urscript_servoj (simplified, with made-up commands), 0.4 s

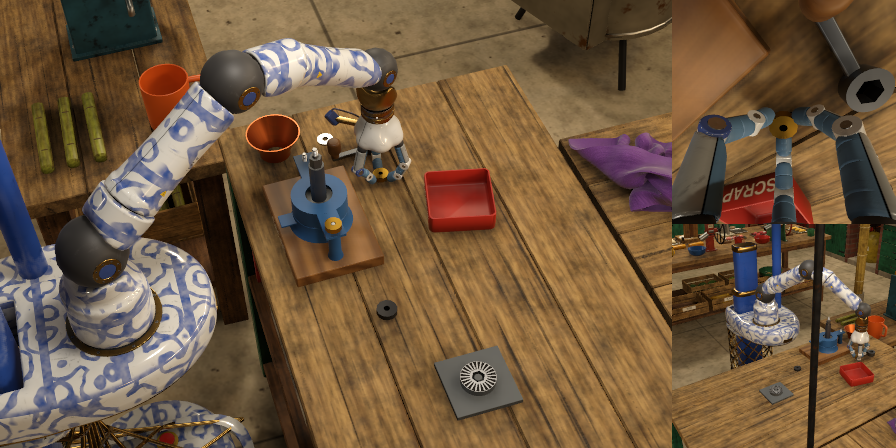R joints -18 50 7 74 -6 56 3, 589 217 816, 1 0 -100, 92 39 0, 23, tips 0 -19 145, 16 9 146, -18 10 146. Torso joints 464. Base. Camera 179 -1192 2295, 15 66 -74, 96 -27 -5
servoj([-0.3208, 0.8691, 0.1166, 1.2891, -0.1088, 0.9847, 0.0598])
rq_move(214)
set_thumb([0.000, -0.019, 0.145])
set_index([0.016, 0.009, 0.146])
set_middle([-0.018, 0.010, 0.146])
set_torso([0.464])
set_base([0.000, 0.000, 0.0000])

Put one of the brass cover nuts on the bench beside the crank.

servoj([-0.3208, 0.8714, 0.1170, 1.2886, -0.1097, 0.9831, 0.0586])
rq_move(207)
set_thumb([0.000, -0.021, 0.146])
set_index([0.017, 0.009, 0.146])
set_middle([-0.019, 0.011, 0.146])
set_base([0.000, 0.000, -0.0003])
